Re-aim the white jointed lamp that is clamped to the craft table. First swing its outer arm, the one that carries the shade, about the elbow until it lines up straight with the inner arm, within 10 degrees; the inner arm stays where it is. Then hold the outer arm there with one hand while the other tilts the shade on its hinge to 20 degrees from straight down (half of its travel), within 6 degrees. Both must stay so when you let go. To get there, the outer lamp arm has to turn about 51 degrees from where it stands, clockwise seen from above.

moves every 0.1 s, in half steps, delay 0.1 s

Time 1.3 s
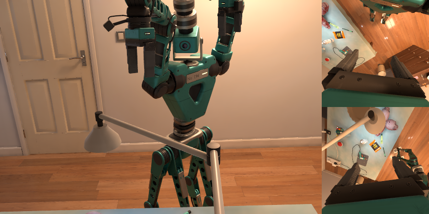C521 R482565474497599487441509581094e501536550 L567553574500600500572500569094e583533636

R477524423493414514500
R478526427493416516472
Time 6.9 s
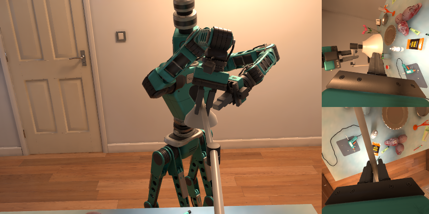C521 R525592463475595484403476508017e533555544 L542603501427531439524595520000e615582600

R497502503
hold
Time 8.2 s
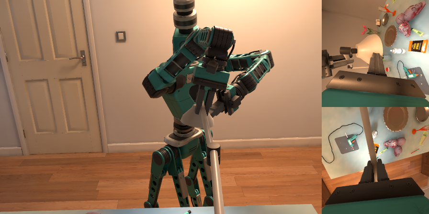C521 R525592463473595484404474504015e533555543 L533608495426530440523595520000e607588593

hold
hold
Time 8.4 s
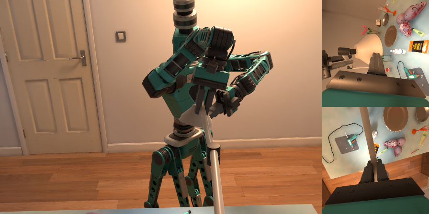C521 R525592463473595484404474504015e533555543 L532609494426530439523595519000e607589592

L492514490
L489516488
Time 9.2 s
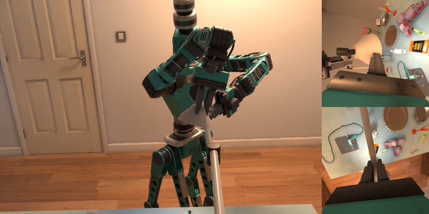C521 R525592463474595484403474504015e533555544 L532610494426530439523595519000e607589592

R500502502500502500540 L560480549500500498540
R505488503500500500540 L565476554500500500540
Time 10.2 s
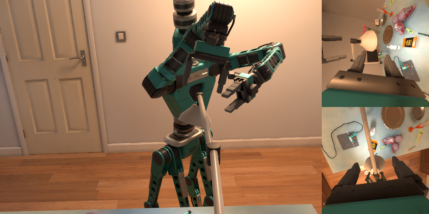C521 R527575474474595484404474504094e532549551 L552603510427531439524595520058e625583609

hold
R500500500 L500500500
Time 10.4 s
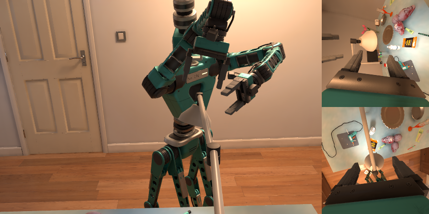C521 R527573476474595484404474504094e532549552 L552604510427531440524595520076e625583609

hold
hold
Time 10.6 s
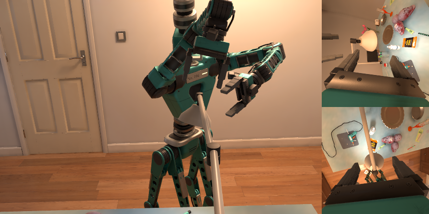C521 R527573476474595484404474504094e532549552 L552604510427531439524595520094e625583609

hold
hold
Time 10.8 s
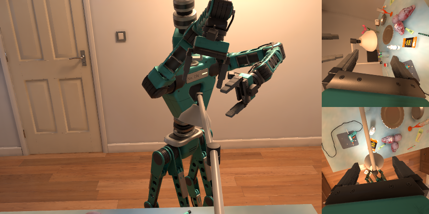C521 R527573476474595484404474504094e532549552 L552604510427531439524595520094e625583609

hold
hold
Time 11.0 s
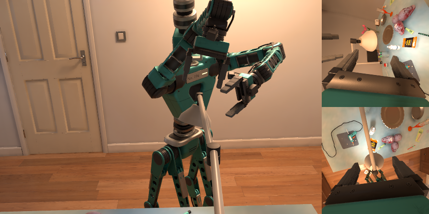C521 R527573476474595484404474504094e532549552 L552604510427531439524595520094e625583609

hold
hold
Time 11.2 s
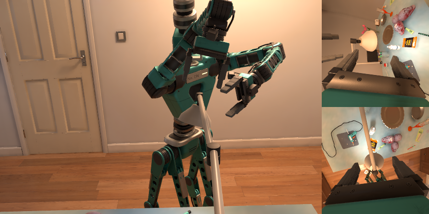C521 R527573476474595484404474504094e532549552 L552603510427531439524595520094e625583609

hold
hold
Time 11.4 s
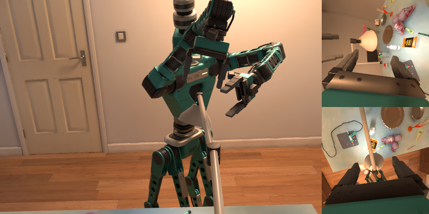C521 R527573476474595484404474504094e532549552 L552603510427531439524595520094e625583609

done
